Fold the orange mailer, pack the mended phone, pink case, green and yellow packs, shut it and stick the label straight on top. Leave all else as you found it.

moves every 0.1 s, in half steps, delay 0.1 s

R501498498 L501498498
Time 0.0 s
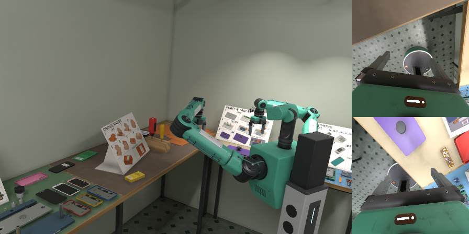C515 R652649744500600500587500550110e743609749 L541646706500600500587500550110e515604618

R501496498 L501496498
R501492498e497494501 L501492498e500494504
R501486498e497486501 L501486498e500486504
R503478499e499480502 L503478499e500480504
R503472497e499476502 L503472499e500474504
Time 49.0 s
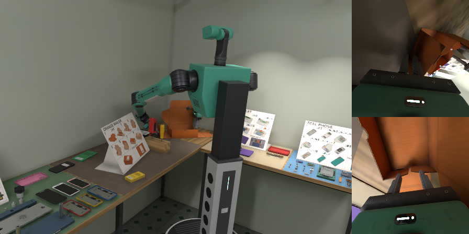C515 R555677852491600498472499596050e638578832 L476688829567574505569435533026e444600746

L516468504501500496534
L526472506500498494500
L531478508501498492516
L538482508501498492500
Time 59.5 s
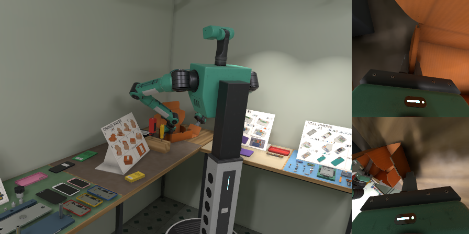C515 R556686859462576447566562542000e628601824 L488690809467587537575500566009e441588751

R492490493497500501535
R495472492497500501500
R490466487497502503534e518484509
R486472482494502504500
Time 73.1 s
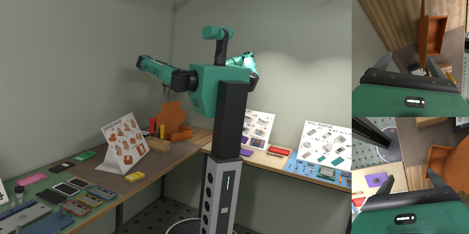C515 R550610795488597479414500551094e640525829 L487613851501600500540499408099e452542766

hold
hold
hold
L500500500
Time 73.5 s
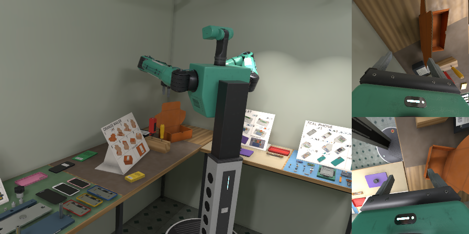C515 R550610794488597479414500551094e640525829 L487613851501600500538500407099e452542766

R499500502 L500500500
L499498497
R499498497
hold
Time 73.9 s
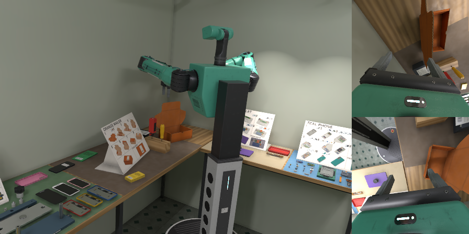C515 R549610795488597479414500551094e640525829 L487613852501600500538500407099e452542766

hold
hold
B499501501
B497506503
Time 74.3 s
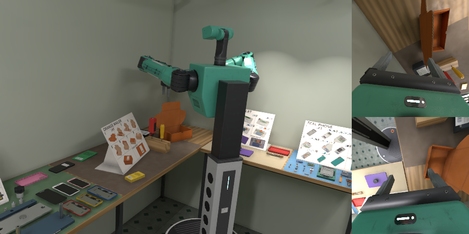C515 R549610795488597479414500551094e640525829 L487613852501600500538500407099e451542766

B493512507
L495496492500500500500 B489519510
B486525514
B482532518
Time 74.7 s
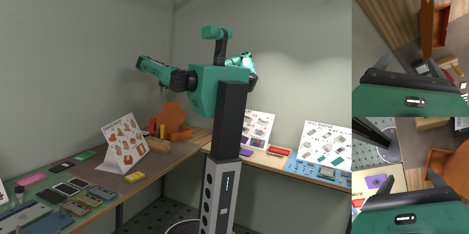C515 R545610791488597478413500550094e634525826 L481613846500600499540499408099e447542759

B479536521
B476541523
B474546525
L501498496 B471550528
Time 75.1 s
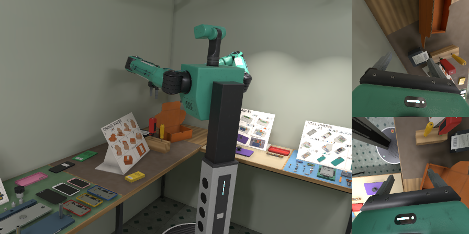C515 R527610773489597478410500544094e615525815 L460613825500600500545499411099e432542736

B469553531
B467556532
B465559533
B465560534
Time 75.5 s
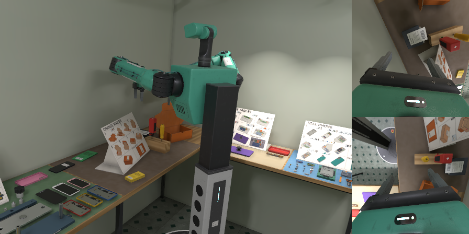C515 R502610743492597477406500535094e581525790 L430613787501600500554499416099e409542691

B464561535
B464560534
B464559534
B465559534
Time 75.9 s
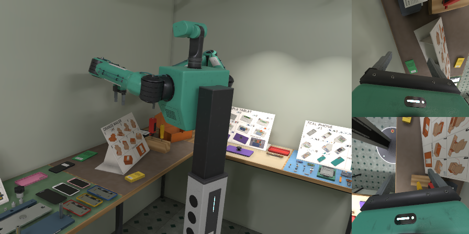C515 R481610713494597476403500526094e560525771 L405613750501600500562499421099e396542659

B466558533
B468555531
B470552530
B472548528
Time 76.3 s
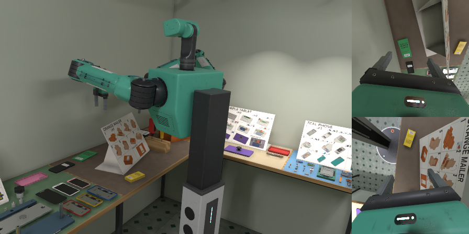C515 R461610676497597476401500515094e530525739 L381613704501600500570500429099e381542608

B475543525
B478539522
B481534518
B484528515
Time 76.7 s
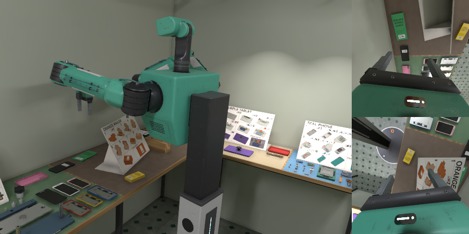C515 R450610650498597476400500507094e515525720 L369613672501600500575500434099e376542578

B487522512
B491515509
B495509506
B499505503
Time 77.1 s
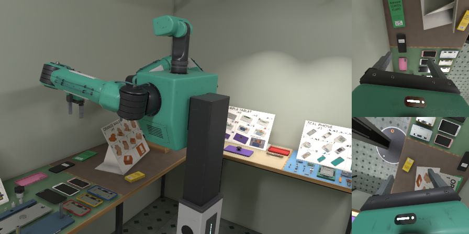C515 R446610638499597476400500504094e509525712 L364613657501600500577500437099e374542566

B503511505
B508523512
B513537519
B516547524
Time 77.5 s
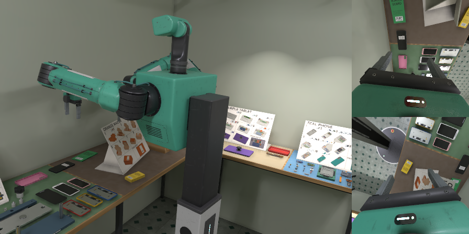C515 R442610636499597475400500502094e502525708 L359613654500600499579500438099e370542561

B517552527
B517552528
B516548525
B513538520
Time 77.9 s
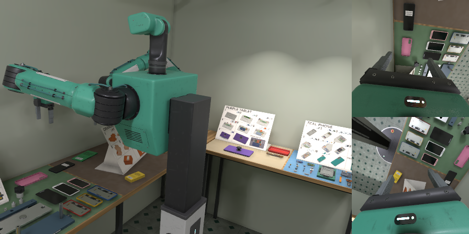C515 R411610611502597476400501493094e465525690 L327613621501600500584499446099e347542530

B508524513
hold
hold
hold
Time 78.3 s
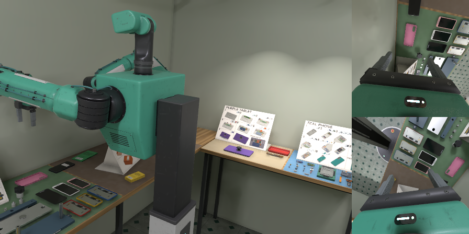C515 R403610603503597476401501490094e457525686 L319613611501600500586499448099e343542523

hold
hold
hold
hold
